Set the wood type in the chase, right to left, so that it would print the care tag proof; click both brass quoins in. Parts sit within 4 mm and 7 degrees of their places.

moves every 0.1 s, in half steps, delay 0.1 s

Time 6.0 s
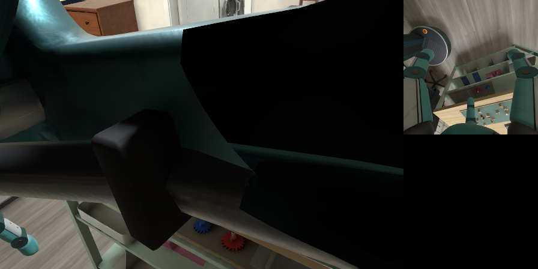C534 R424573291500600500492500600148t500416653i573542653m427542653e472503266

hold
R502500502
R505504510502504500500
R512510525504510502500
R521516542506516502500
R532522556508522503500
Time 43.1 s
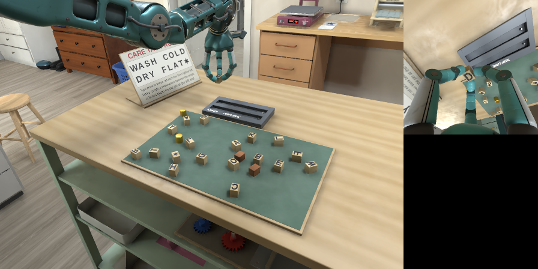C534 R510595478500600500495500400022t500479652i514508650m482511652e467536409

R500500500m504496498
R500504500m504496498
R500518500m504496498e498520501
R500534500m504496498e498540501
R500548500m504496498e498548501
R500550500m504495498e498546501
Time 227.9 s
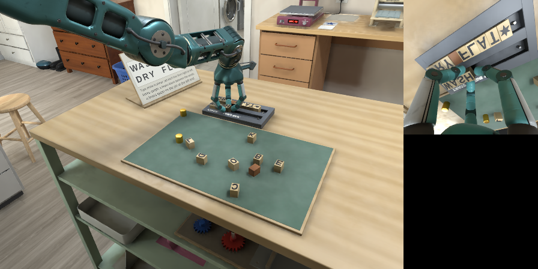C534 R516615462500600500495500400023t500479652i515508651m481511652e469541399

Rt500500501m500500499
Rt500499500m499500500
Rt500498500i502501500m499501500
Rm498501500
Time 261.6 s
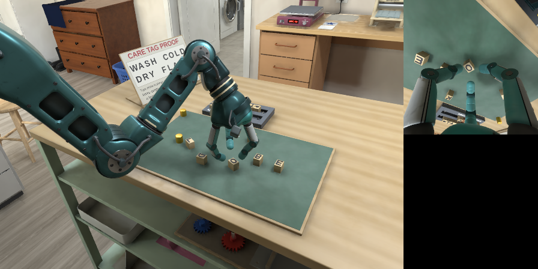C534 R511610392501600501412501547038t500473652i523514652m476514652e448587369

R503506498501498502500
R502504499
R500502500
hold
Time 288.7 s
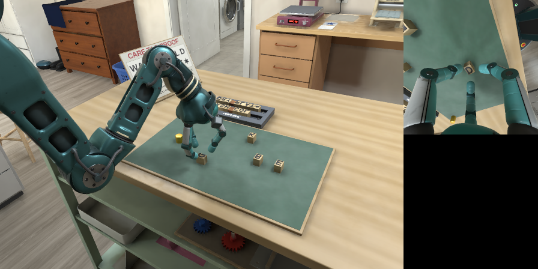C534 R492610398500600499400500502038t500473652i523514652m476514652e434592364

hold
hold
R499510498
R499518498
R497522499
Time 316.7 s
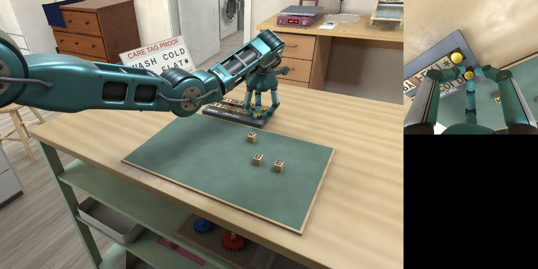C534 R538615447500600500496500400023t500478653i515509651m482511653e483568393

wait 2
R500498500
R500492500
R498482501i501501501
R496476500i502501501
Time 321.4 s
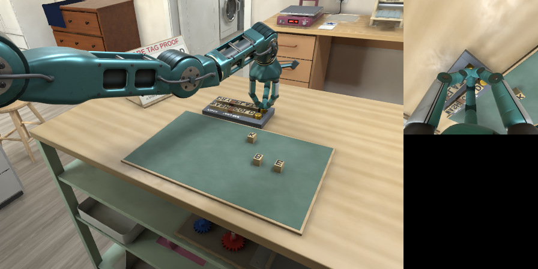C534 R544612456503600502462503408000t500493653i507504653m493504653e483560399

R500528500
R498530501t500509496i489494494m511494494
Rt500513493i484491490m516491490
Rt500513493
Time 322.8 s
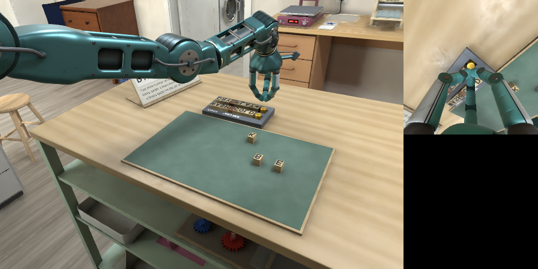C534 R544604456503600502462503408000t500494653i506504653m494504653e483551399

R501480502m516491490e500466500
Re499480498
Rt500507497i491495496m508495496
Rt500505497i494496497m506497497
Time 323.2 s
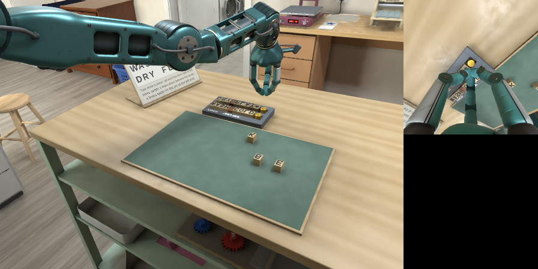C534 R544601457503600502462503408000t500494653i506504653m494504653e483544399

Rt500505497
R500500500t500505497i494497496m505497497
hold
R494502499t500501498i497499497m502499497
R484504498501502502500t500485500i511507500m489507500
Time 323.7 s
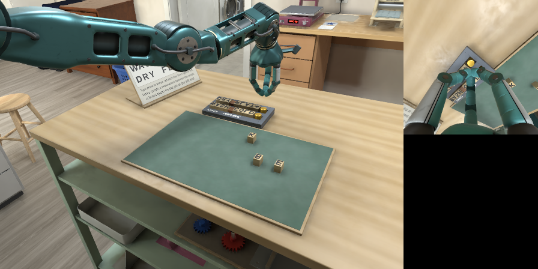C534 R544601456503600502462503408000t500493653i507504653m493504653e483545399

R471510500504504500500t500470500i527515500m474515500
R462516500513508494500t500468500i530518500m470517500
R454520499518510491500t500478499
R442520492520512490500
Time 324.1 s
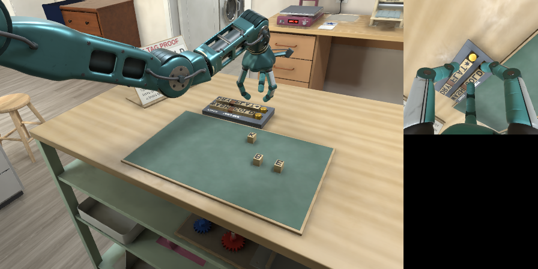C534 R537603457505599509458510410057t500462653i532518653m469518653e478558396

R430520483521512489500m496502500
R426518477524512489500i501500500
R429514474522510490500
R442512476521510491500t500501500
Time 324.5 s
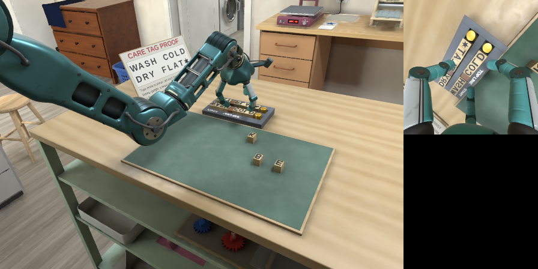C534 R523607453515596524452529417071t500456652i538522653m462522653e462581386

R465510487516506492500m501500500
R485508495510504494500
R496506500505502497500
R500506500
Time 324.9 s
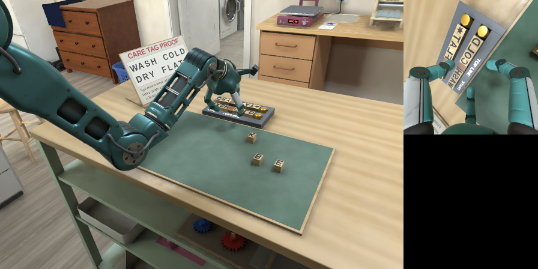C534 R516609451522592533450540423071t500457652i538522653m462522653e451591378

hold
hold
R500500500
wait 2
R500506500
R500512500
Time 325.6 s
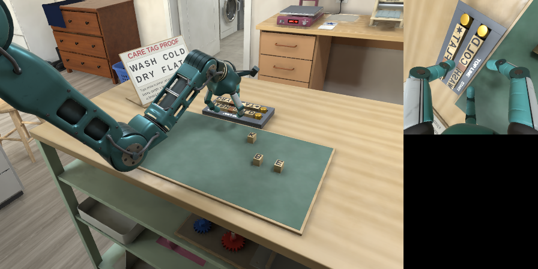C534 R516609451522592534450540423070t500457652i538522653m462522653e450591378

R498518501
R498522501
R500524500
R500522500
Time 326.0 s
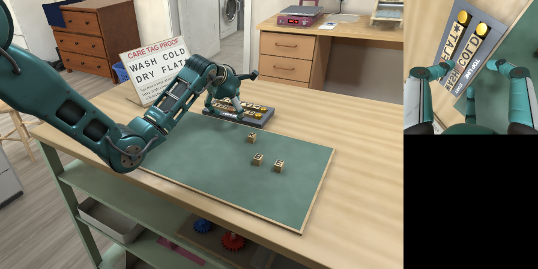C534 R516613451522592534450540423070t500457652i538522653m462522653e449592377

R500516500
R500510500
R502506503
R503502505
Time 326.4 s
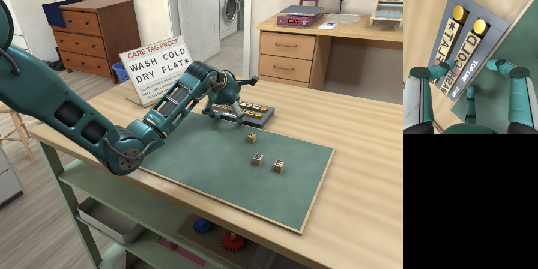C534 R516616451522592534451540423070t500457652i538522653m462522653e448592376

R505502508
R506502510
R508502512
R510502515i499500500
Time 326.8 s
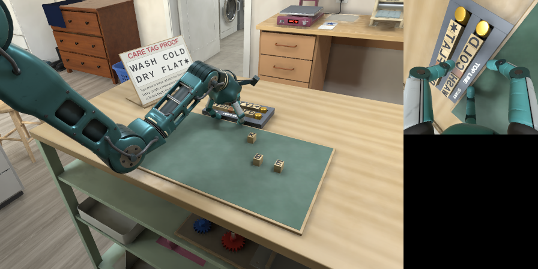C534 R517616453522592534450540423070t500457652i538522652m462522652e449592377

R515500524
R521500532
R525500539
R527500542i496498500
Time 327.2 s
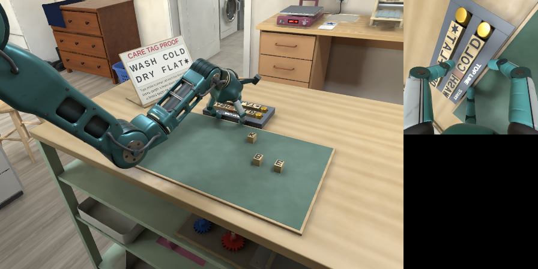C534 R518617454521592532450538422074t500457652i540523652m460523652e452590380

R527502542i495497500m505497500
R526500540i493496500m507496500
R524498541i492495500m508495500
R524496541i490494499m510494499
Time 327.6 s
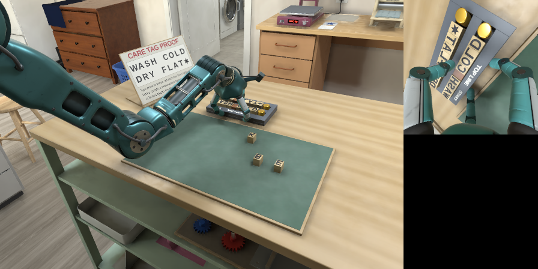C534 R522617459520593532450538422078t500457652i543525653m457525653e455586384

R525498539i489494499m510494499
R523496535i488493499m511494499
R519496530i487493499m512493499
R516496525i486492498
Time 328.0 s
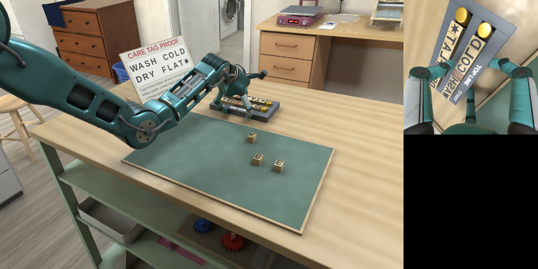C534 R525617464520593532450538422077t500457652i543525653m458524653e458583387

R508494516i486492498m513493498
R502488506i486492498m513493498
R498478501i487493498m512493498
R500470500m509495498
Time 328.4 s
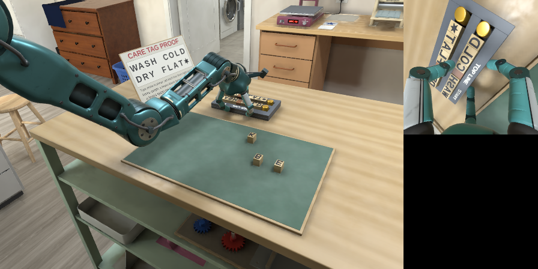C534 R525617465521592532450538422069t500457652i537521653m463521653e458583388

R501466502i493496498
R500468500i501500500m499501500
R499476498i508504501m493504501
R501486497i509505501m492505501
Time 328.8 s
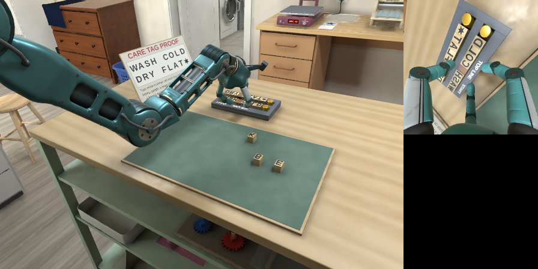C534 R525610465522592534450540423056t500457652i528516651m471517651e458582388

R502494499
R500498500
hold
hold
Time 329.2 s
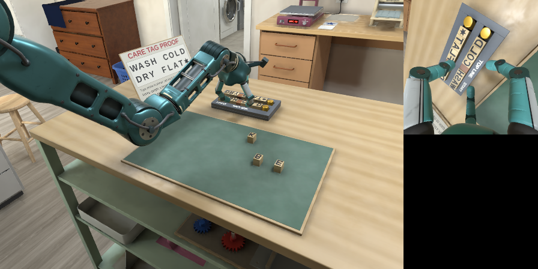C534 R525608465522592534450540423069t500457652i537521652m463521652e458582388

hold
R494484499497488499500
R486462497494470499500
R472426494495440489500
R460402490498414478500
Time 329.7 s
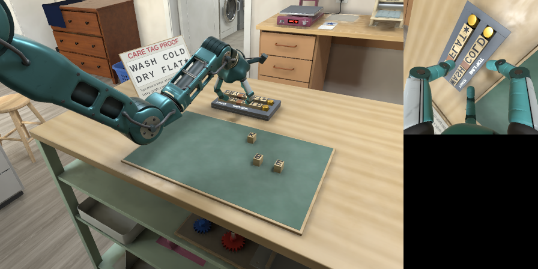C534 R524604464519592534459539418069t500457652i537521652m463521652e460581388

R461406487503416472500
R469428489509432473500
R480456494510456482500
R490476499508476490500
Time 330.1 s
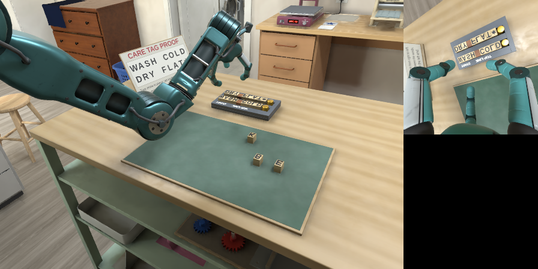C534 R516586462515588545517542411069t500457652i537521652m463521652e466578387

hold
hold
hold
hold
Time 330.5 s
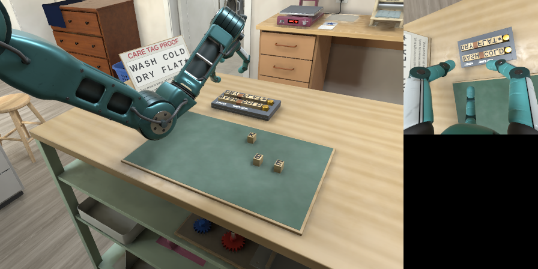C534 R515583462514586549528544415069t500457652i537521652m463521652e467577386

hold
R500502500500498500500
hold
R500500500500500500500
hold
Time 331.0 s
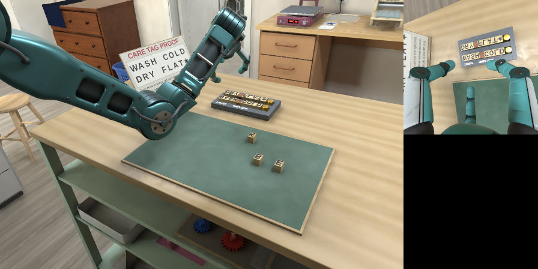C534 R515583462513586549529544415069t500457652i537521652m463521652e467577386

hold
hold
hold
hold
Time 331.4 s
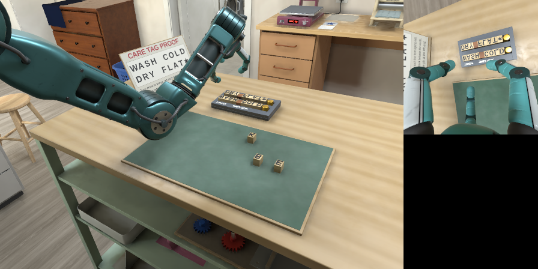C534 R514583462513586549529544415069t500457652i537521652m463521652e467577386

hold
hold
hold
hold
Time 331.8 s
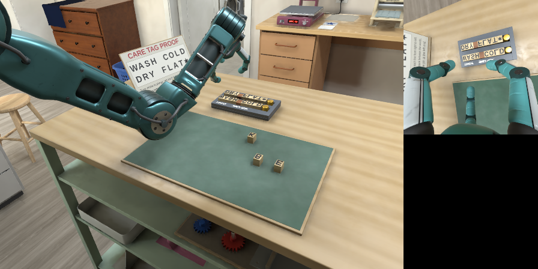C534 R514583462513586549529544415069t500457652i537521652m463521652e467577386

done
